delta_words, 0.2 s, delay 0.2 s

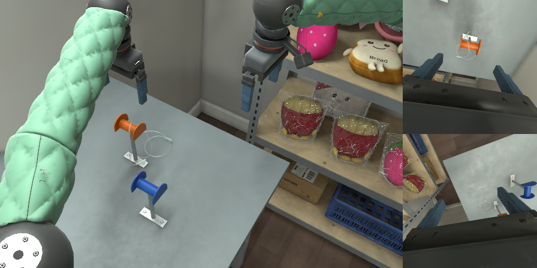R 145 553 610, 0 100 0, -59 0 -81, 110. L -172 615 673, 0 100 0, -85 0 53, 107. Camera 1701, 2 76 66, 100 -3 0

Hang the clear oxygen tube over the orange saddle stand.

R right 0 tipaway 0 L up 2 tipaway 0 open 3
